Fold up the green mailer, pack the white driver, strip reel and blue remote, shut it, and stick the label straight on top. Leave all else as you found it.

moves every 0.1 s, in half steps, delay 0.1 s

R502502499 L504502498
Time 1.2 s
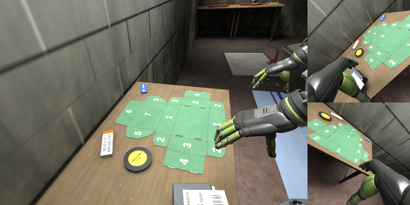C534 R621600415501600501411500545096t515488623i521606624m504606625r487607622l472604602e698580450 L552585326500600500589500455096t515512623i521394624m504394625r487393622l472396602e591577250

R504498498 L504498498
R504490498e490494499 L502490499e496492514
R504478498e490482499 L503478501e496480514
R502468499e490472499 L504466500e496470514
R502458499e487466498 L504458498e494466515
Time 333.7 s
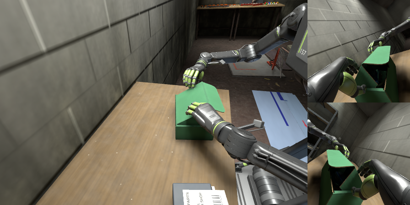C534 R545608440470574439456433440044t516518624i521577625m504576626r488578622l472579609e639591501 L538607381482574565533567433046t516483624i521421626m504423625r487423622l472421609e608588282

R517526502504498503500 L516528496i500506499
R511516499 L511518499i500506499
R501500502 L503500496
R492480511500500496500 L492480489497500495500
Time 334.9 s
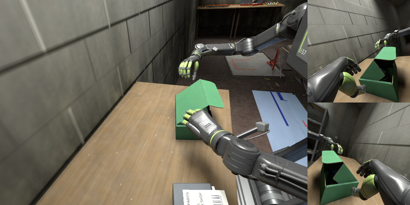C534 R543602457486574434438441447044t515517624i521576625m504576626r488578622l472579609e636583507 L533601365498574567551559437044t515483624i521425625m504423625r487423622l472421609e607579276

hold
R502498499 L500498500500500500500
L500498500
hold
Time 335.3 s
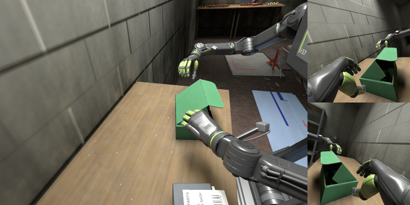C534 R543602458486574434437442448044t515517624i521576625m504576626r488578622l472579609e636583507 L533601364499574567552558437044t515483624i521423625m504423625r487423622l472421609e607579275

Rt500499500i500501500m500501500l500501500 Lt500499500m500501500r500502500
R513482486503512496500t500497500i500503500m500503500r500502500l500502500 L503504505498512508500t500497500r500504500l500504500
R529458466508528489500e550452546 L501512511494528519500t500491499i500504500m500502500
R538448457509534488500t500498500 L501514511495534523500t500497500i500501500m500501500
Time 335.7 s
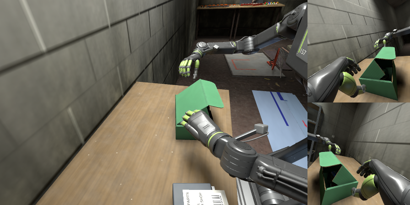C534 R544599456484575436432445452047t515516624i521578625m504578626r488578622l472581609e638582508 L533602365500575566545559433043t515481624i521423625m504424625r487426622l472423609e606580277

R533456459507528492500 L503512510496530518500t500491499i500505500m500503500
R525464466505524493500e513432532 L500510509496524514500t500499500i500500501m500501500
R522468470503522494500e504438523 L499510507496522514500t500492499i500504500m500503500
R521472468503520494500 L499510507496520514500t500505500i500501500m500501500
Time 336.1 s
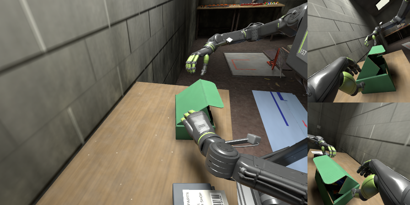C534 R550591448477580445420452464049t515515624i521579625m504579626r488579622l472581609e646566518 L533605367504577563522561424033t515474624i521427625m504426625r487427622l472425609e600584283

R518478463504518491500 L502510508496518514500t500505501i500501500
R513482461505520493500 L502510508495518512500
R508484461503522494500e480546479 L502510508497518511500
R506486456505524493500e466572464 L500514509497516511500
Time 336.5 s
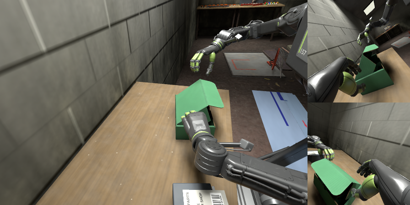C534 R553587440473584452413458475049t515515624i521579625m504579626r488580622l472581609e645563519 L533608368505580560505560420036t515479625i521428625m504428625r487427622l472425609e596585288

R501492436509534488500e430598434 L502522517497514511500
R497498415511540487500e393602404 L503530521498512508500
R492500411509538488500 L503534521
R494502414509532491500 L502532517500502500500
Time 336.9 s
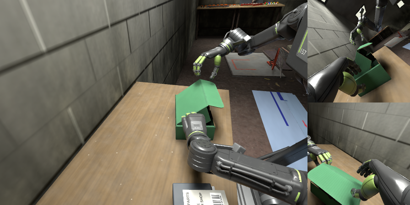C534 R552586426469588464406466497049t515515624i521579625m504579626r488580622l472581609e630582506 L533613372505581558492559419036t515479625i521428626m504428625r487427622l472425609e592587293

R496506427506520494500 L504528511
R499510439505510497500 L505522509
R500514450 L505518509
R500514462500502500500 L504522507
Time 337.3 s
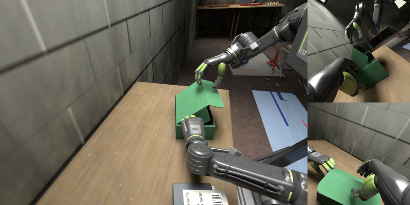C534 R551588410469591472405470509049t515515624i521579625m504579626r488580622l472581609e612592484 L533618374506580560492560420038t515479625i521426626m504427625r487427622l472425609e592590296

R499508478 L504524507
R497504490 Lm500502501
L505522509i500504500m500503501
R499500503
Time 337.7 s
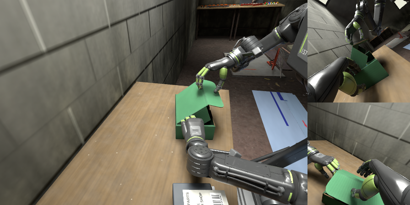C534 R550589405468591472405470510049t515515624i521579625m504579626r488580622l472581609e610594478 L533619374505579561492561421039t515479625i521425626m504425625r487427622l472425609e592590297

Li500505499m500504501
Li500505499
Li500506499
Lm500504502
R499500503
R498500505
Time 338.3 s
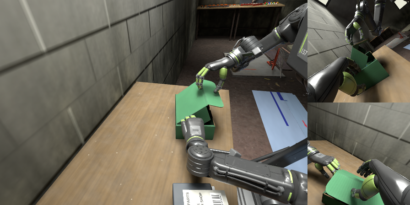C534 R550589405468591472405470509049t515515624i521579625m504579626r488580622l472581609e610594478 L533619375505579561492562422038t515479625i521426625m504427625r487427622l472425609e592590297

Li500506500
hold
hold
R499502503 Li499506499m500504501
R499514507500500509500
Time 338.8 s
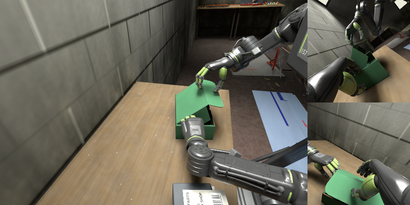C534 R550590406468591472405470509049t515515624i521579625m504579626r488580622l472581609e610594479 L533618375505579561492562422037t515479625i521427626m504427625r487427622l472425609e592590297

R499528510502500517500e535510526
R497534511502500520500
R492534511501500518500
R486532508500500512500 Li500506498
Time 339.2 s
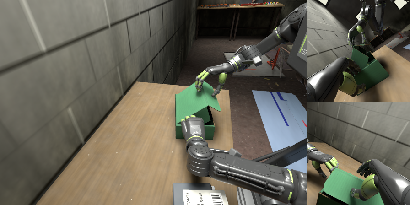C534 R549595407458587473409459509050t516514624i521579625m504579626r488580622l472581609e617596483 L533618375505579561492561422037t515479625i521427626m504427625r487427622l472425609e592590297

R481530506501500506500t498501500
R478530505501500502500
R480532504499500498500t497502500
R487534505500500496500t497503500
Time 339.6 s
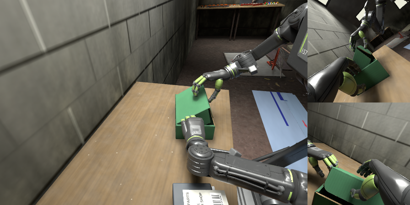C534 R546601408455585473411455508052t516512625i521579625m504579626r488580622l472581609e621598484 L533618375505579561492561422037t515479625i521428625m504428625r487427622l472425609e592590297

R494534506t497504500
R502532504499502498500t497505500
R511528503499502498500t497506499e514506504 Li500506500
R519520501501500497500t498506499
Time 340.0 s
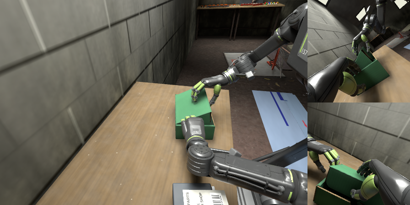C534 R547608408457586473410458509052t515512625i521579625m504580626r488580622l472581609e624599484 L533618375505579561492561422036t515479625i521428625m504428625r487427622l472425609e592590297

R526516502t500506499i500498500m500496499l500494500 Lm501503501
R528516501500500500500t501508500i500496500m500493499r500498500
R530522500m500494499r500499500
R527526499t501498500i500501500m500496499r500497500l500504500
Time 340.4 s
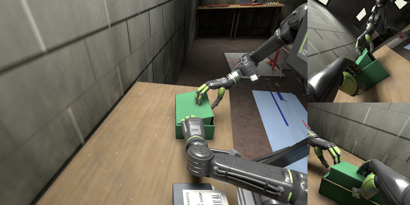C534 R552611408457586474410457508046t515518624i521577625m504582626r488582622l472576609e627600485 L533618375505579561492562422037t515479625i521427626m505427626r487427622l472425609e592590297

R520530498t500496500r500496500
R512530500 Li499507499
R507526501m500497500l500502500 Lm500504501
R504522503r499496499 Lm499504500
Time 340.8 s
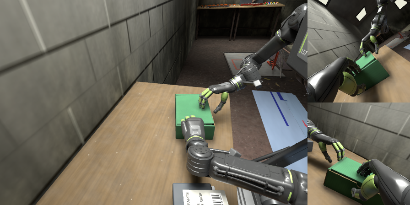C534 R555617407457586474410457508048t515515624i521578625m504579625r488581622l472581609e632602485 L533618375505579561492562422037t515479625i521427626m504427626r487427622l472425609e592590297

R501520502r499495499
R501518502
R501522502
R501528502r499494500
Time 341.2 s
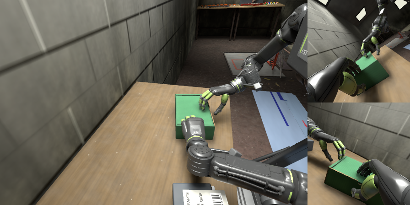C534 R556619407455585474411456508049t515515624i521578625m504579625r488581621l472581609e634603485 L533618375505579561492561422037t515479625i520428626m503427625r487427622l472425609e592590297

R499530503m500498501
R499530503r499493500 Lm501503500
R499530503498500492500r499492500e499498503
hold
